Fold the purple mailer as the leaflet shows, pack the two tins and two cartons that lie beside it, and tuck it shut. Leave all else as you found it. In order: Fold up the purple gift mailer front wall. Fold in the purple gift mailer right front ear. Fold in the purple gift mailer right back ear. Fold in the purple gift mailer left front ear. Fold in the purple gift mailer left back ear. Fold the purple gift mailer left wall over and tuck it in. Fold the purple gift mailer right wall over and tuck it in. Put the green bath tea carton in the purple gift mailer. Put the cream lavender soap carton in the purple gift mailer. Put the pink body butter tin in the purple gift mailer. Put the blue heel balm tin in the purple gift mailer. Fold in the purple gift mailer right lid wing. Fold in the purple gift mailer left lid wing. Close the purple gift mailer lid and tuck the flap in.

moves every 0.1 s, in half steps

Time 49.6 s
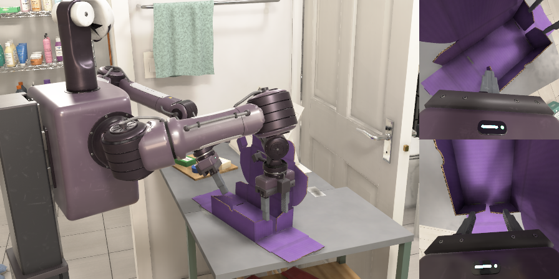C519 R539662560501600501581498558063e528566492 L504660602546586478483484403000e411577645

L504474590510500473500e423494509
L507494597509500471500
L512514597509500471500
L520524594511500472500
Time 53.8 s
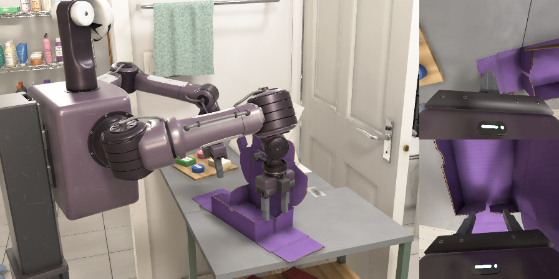C519 R539662560501600501581498558063e528566492 L500662635510599503529500404000e423573642

L464538572491476520500e514504494
L473554556493482517500e523506492
L487560534497490510500e519514494
L495564513e514526496
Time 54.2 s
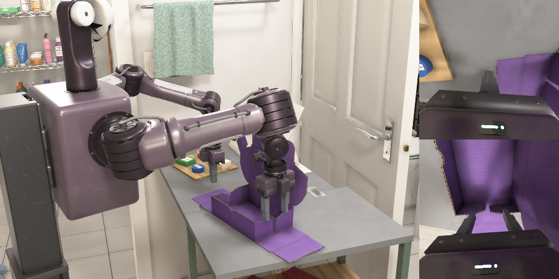C519 R539662560501600501581498558062e528566492 L494673645500600499540499408000e427575641

L501550498e511520497
L506528492e510510498
L511512483
L512506482501500498500
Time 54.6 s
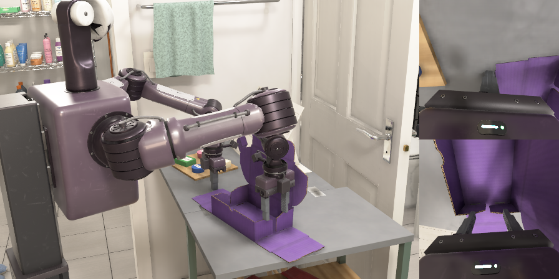C519 R539662560501600501581498558063e528566492 L495678643500600500540500408000e429578640

L509502487508500489500
L506498492516500474500
L508492493519502469500
L508488493519502469500
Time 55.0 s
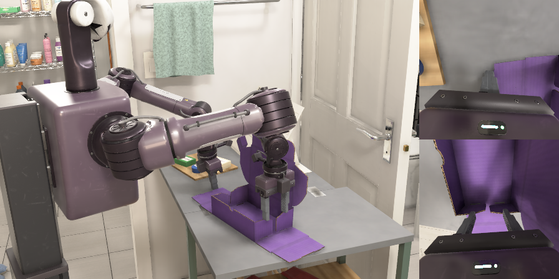C519 R539662560501600501581498558063e528566492 L496677643517598513540505409000e420578643

L509488491514498465500
L507490490508496464500
L507492490499496472500
L506496492489498483500
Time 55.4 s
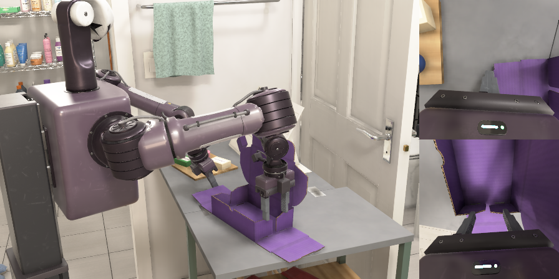C519 R539662560501600501581498558063e528566492 L496675643537591518544500410000e406580646

L506498492482498486500
L506500492482496486500
L506500492482496486500
L506500492482498488500
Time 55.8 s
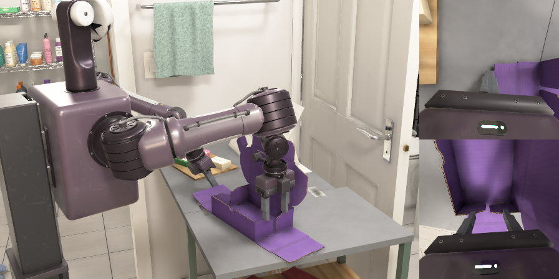C519 R539662560501600501581498558063e528566492 L496674643546589508546484413000e399581647

L506498492481498490500
L506500492482498491500
L505500491483498489500
L505498491482498488500
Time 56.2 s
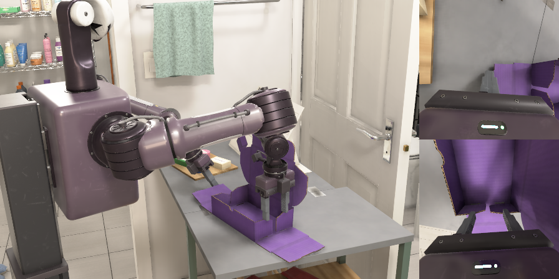C519 R539662560501600501581498558063e528566492 L496674642552585498547469417000e394583646

L505498491481498490500
L507496490481496490500
L512484482476494490500
L519468472473492488500
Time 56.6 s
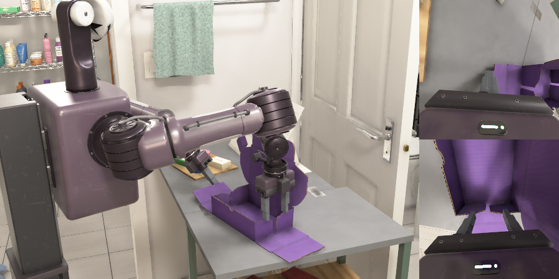C519 R539662560502600501581498558063e528566492 L497671641559580487548453426000e389584646

L526450464482496491500
L531440458493500496530
L533440454
R499532493 L536446449500502500540e523484503
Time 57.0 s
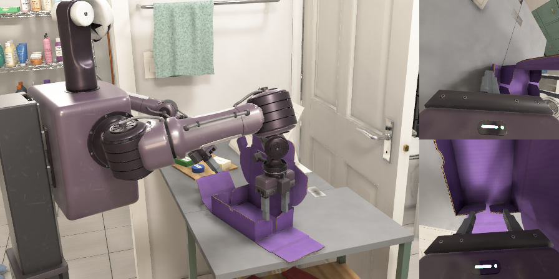C519 R539662560501600501581498558063e528566492 L503658632562577484547447429003e389582646

L540458442500502500540e534482504
L543470437500500500540
L544488435500500500533
L542500438
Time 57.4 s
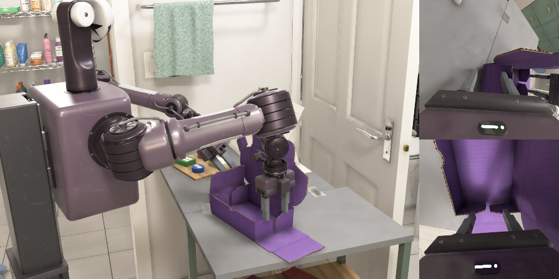C519 R539662560501600501581498558063e528567492 L512653619562577484547447429057e398580647

L525504461
L509502487
hold
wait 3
L502502496
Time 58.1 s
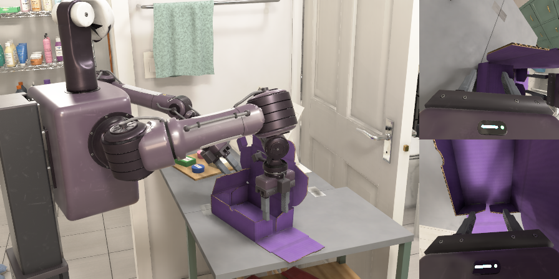C519 R539662560501600501581498558063e528567492 L514653616562577484547447429057e402580646

hold
hold
hold
L515512481503500504500
L529524463506502506500
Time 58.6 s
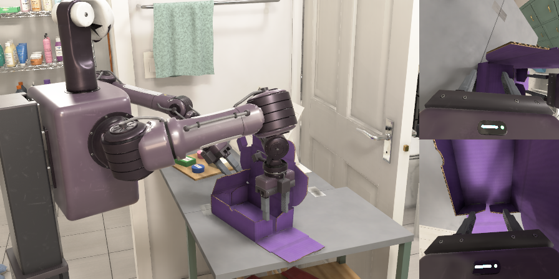C519 R539662560501600501581498558063e528567492 L515654614561578484547448429057e404581646

L531532462512500504500
L522538471514498503497e549502492
L513542480522496505500
L508542489528494506491
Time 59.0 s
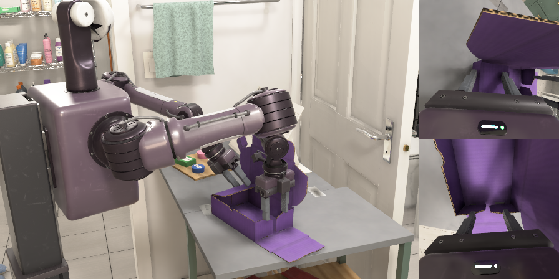C519 R539662560501600501581498558063e528566492 L519660608559581494550458424057e415581644

L506538494532496508500
L505540491533498511492
L504542493533498511500
L504540493528500511491
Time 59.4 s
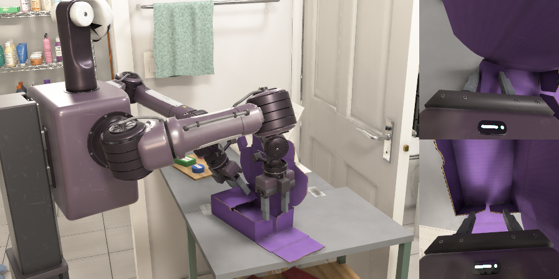C519 R539662560502600501581498558063e528567492 L519666608554582518554483418044e428581640

L500542500526500511500e554508470
L498544499519502510500e544508473
L498534499511502506500
L500518500502500501497
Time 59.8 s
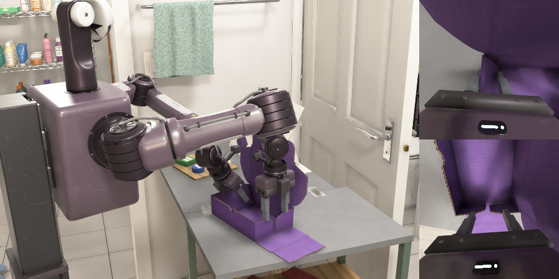C519 R539662560501600501581498558063e528567492 L519672609548581532554500416035e437582635

L501510498497500501508
hold
hold
hold
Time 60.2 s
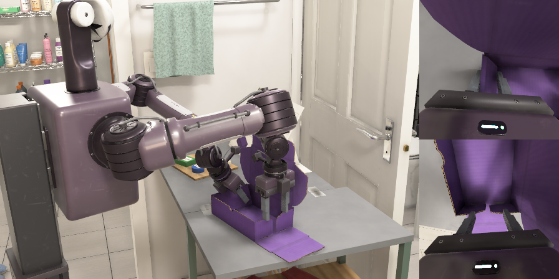C519 R539662560501600501581498558063e528567492 L519672609548582531555500416034e437583635

hold
hold
L496508507500500500497
L492510511
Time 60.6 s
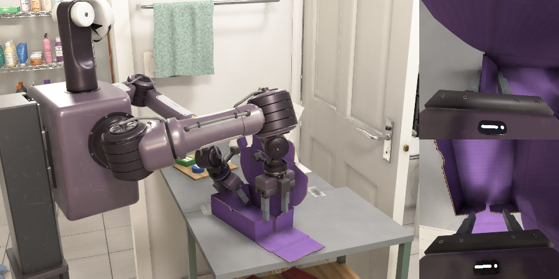C519 R539662560501600501581498558063e528567492 L518672610549582531555500416033e436583636

L491508513
L493506510
hold
L496506507
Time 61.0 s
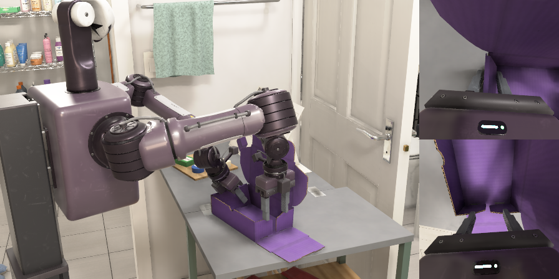C519 R539662560501600502581498558063e528567492 L518673611549581531554499416032e434583637

hold
L496506507501498503468
hold
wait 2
R499532493496500503500
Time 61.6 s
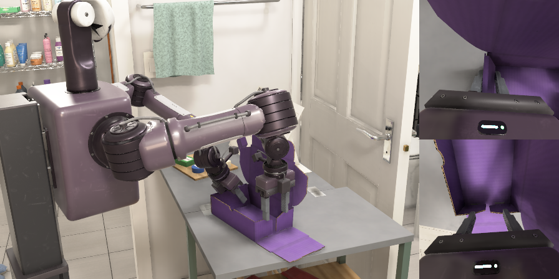C519 R539662560501600502581498558063e528567492 L517672610549582530555498416023e434583637

hold
R499532493 L499508506
hold
hold
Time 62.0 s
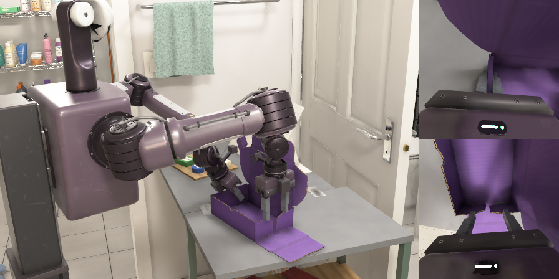C519 R539662560501600501581498558063e528567492 L517672612548582532556499417009e434583637

hold
L503516499500502500497
L503522499
R498528495 L503528499
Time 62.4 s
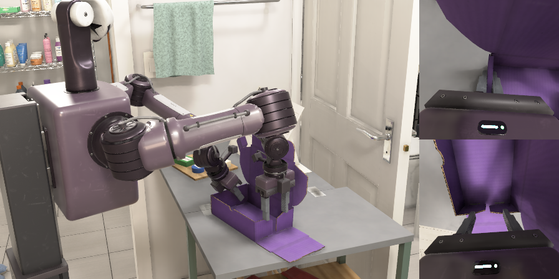C519 R539662560502600501581498558063e528567492 L517672612548582532555500417009e434583637

R498524495 L503534499
R499520493 L504538497499502502508
R498514495 L502538496
R498510495
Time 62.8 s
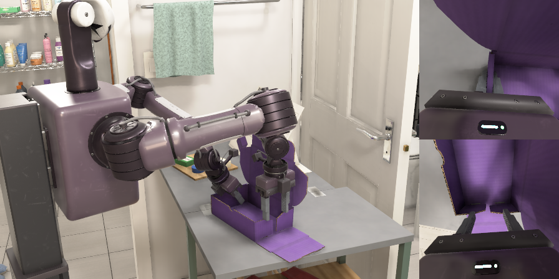C519 R539662560501600501581499559064e528567492 L517675612547582532555501417010e435584636

R498508495
hold
hold
hold
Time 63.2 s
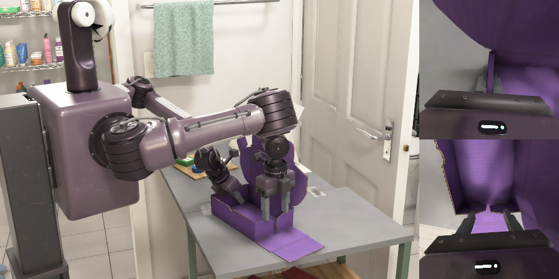C519 R539662560501600500581499559064e528566492 L517675612547582532555501417010e435584636

R503494490499506502460
R508482481499514502460
R512478477500524500460
R513482475500534500500
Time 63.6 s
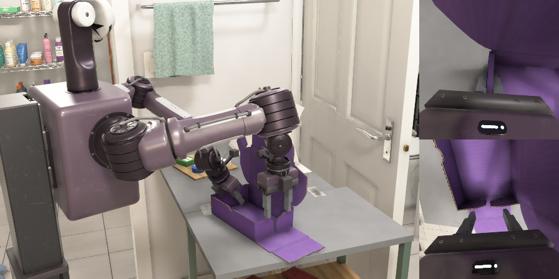C519 R541659556500600500587500550055e529565488 L517675612547583531555500416010e435584636

R519488474500538500460
R520492470500536500460e501486478
R521496468500536500500e499480481
R525498470500538500500e500490479
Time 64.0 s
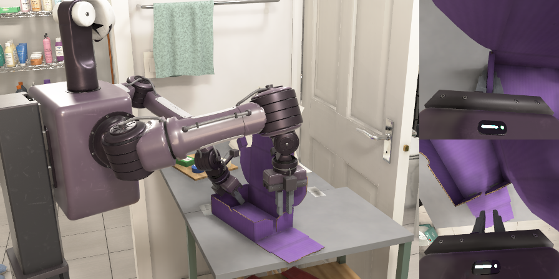C519 R545656550501600500597499523010e529563483 L517675611547583531555500416010e435584636

R526502473499538502500e501502480
R527504474500536500500e503508481 L500518500
R527510476500536500500e503510481
R528512477500538500500e503512486
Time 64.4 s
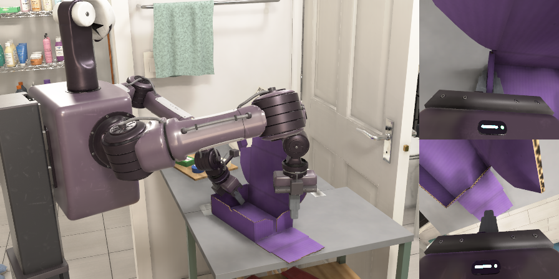C519 R551656544500600500600500494000e529564478 L517675611547583531555500416009e435584636

R530514477500536500500e502510488
R530514477500536500500
R530516477500538500500
R530516477500538500500
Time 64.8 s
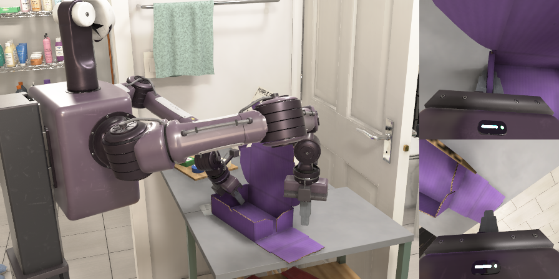C519 R558659539500600500594500466000e530567475 L517675611547583531555500416009e435584636

R529516479500536500500
R529516479500536500500
R528518481500536500500
R525522484500536500500
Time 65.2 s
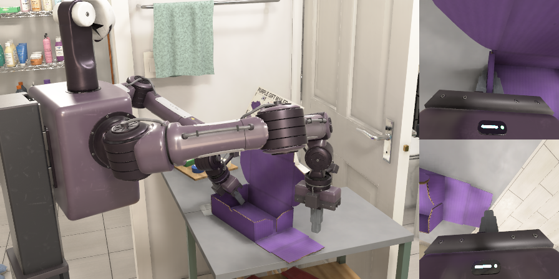C519 R564662535500600500581500441000e530570474 L517675611547583531555500416009e435584636

R523532483500532500500
R520540483500524500500
R514528491501512498500
R505512498501504498500
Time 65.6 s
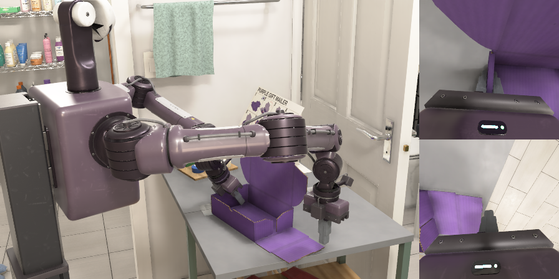C519 R569669532500600500569500427000e531574474 L517675611547583531555500416009e434584636

hold
hold
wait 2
R499500502
hold
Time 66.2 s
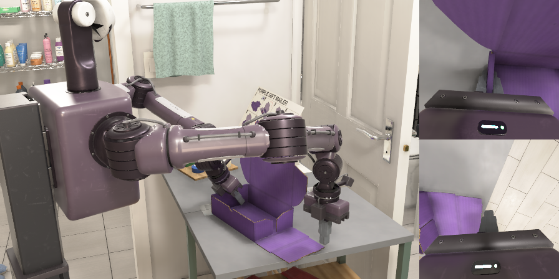C519 R569669532500600500568500427000e531574474 L517675611547583531555500416009e435584636

R499502502
hold
hold
R500530496
R499556493500502500500
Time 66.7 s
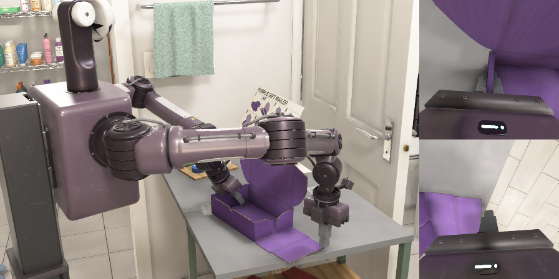C519 R568673531500600500568500427000e531576474 L517675611547583531555500416009e435584636

R496550498e500518513
R494528508
R492514516
R489508517501500498500 L500518500
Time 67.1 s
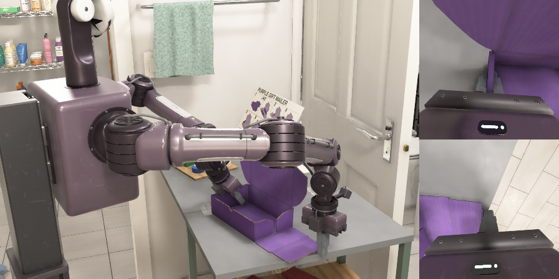C519 R567678533501600500567500426000e531578476 L517675611547583531555500416009e435583636

R490500515508498489500
R495496509515498476500
R495490509520500470500
R495486509523500469500
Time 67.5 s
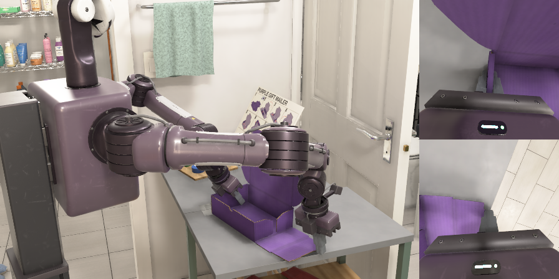C519 R567677533519598510567495426000e530578466 L517675611547583531555500416010e435583636

R494486511526500473500
R493490510529502479500
R494492508527504492500
R494496508521504502500
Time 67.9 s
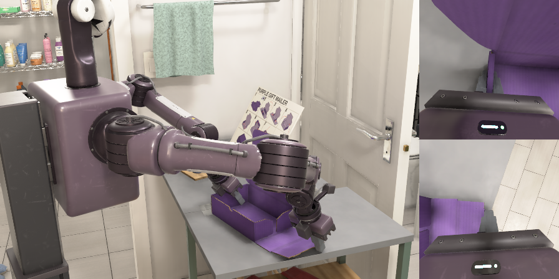C519 R567674534532591527564501423000e527579451 L517675611547583531555500416009e435583636

R494498508520502509500
R494498506519502510500
R494498506518502512500
R494500506518502512500
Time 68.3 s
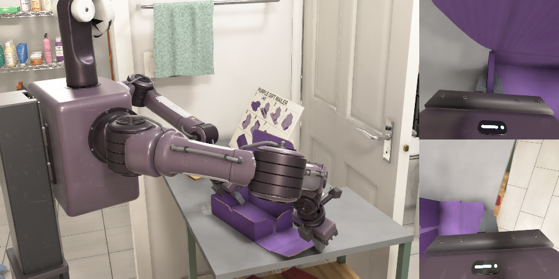C519 R567674534526589538561516422000e524581445 L517675611547583531555500416009e435583636

R494500506518502512500
R494498506518502512500
R494498506516502513500
R494498506516502513500
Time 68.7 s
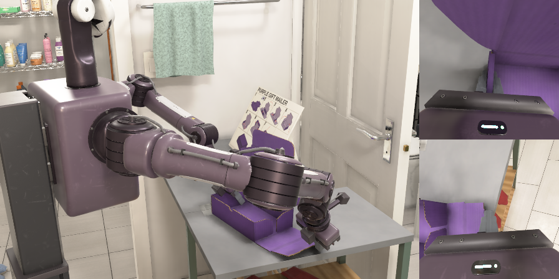C519 R567674534519585548557531424000e522582441 L517675611547583531555500416009e435583636

R494498508518502512500
R494496508518504514500
R489482517520506517500
R481466526524508519500
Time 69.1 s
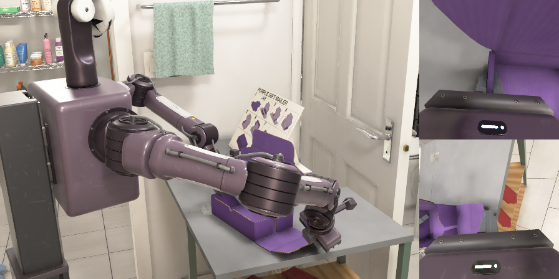C519 R566671536513579560548548426000e520583438 L517675611547583531555500416009e435583636

R476450537516504513500
R473440542506500506530e504482500
R470438548e511478508
R467444550500498500540
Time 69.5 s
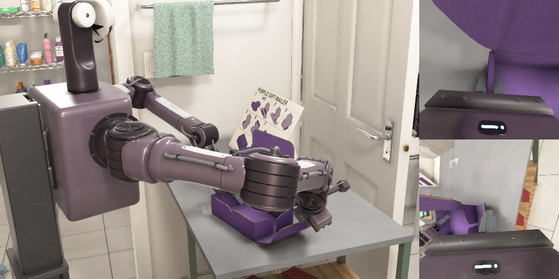C519 R560658545510577563545553428000e520581437 L517675611547583531555500416009e434585636

R463454557500498500540
R459470564500500500540
R457486568500500500538
R460500563
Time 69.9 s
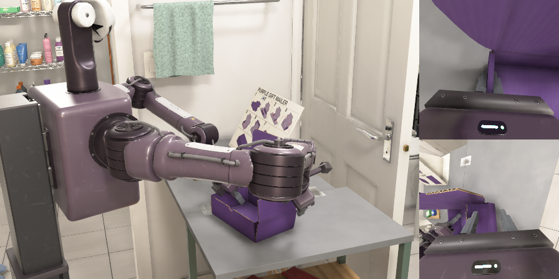C519 R551653558510577563545553428056e524579444 L517676611547583531555500416009e435585636

R473504538
hold
hold
hold
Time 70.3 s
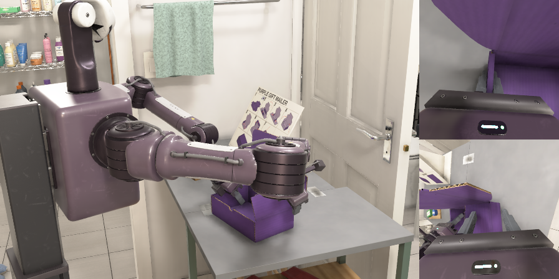C519 R549653561510577563545553428058e525580447 L517676611547583531555500416009e434584637

hold
R491510518496498498500
R480522533493498496500e515498540
R479532536493502492500e515500549
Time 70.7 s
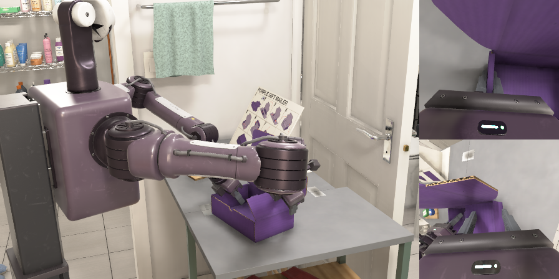C519 R547656565512579561547549427058e527580451 L517676611547583531555500416009e434584637

R482536529491504486496
R488540518487504482500
R492540511483504477490
R495538504480504474500
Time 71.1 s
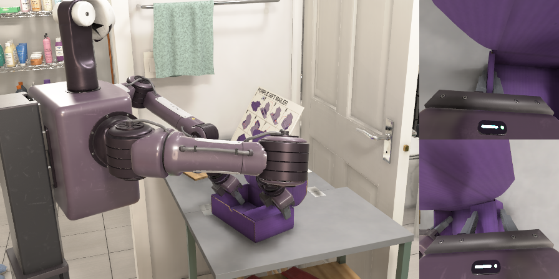C519 R545663569526582552551534421049e530581461 L517676611547583531555500416009e435584636

R497534501478504473492
R500536500476502473500
R498536499476500476490e505502564
R503538495479500480500e501502557
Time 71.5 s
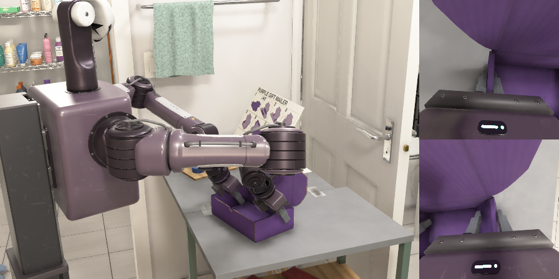C519 R545668568544582537554509416035e531581474 L517676611547583531555500416009e435584636

R503538495482500486500
R503528495489500492500
R503514495 L500518500502500496500
hold
